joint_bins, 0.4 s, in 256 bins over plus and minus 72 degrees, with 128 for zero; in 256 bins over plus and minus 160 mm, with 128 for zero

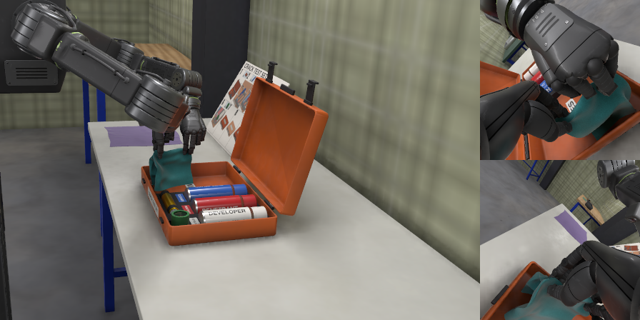R joints 61 44 -93 117 77 -39 -24, 364 -20 101, 0 10 -99, -1 99 10, 0, tips 13 24 104, 20 36 103, 5 36 104, -8 36 47, -18 35 42. L joints 59 27 -80 96 77 -58 -27, 446 -20 101, 0 6 -100, 0 100 6, 0, tips 13 -28 105, 21 -39 105, 5 -39 105, -8 -36 47, -18 -35 42. Torso joints 811. Base. Camera 83 -1526 607, 31 89 -32, 95 -31 5

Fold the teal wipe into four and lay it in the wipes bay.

111 139 136 117 169 138 71 0 128 128 128 128 128 128 128 128 128 128 128 128 128 128 128 129 108 120 109 118 122 136 0 128 128 128 128 128 128 128 128 128 128 128 128 128 128 128 128 128 128 128
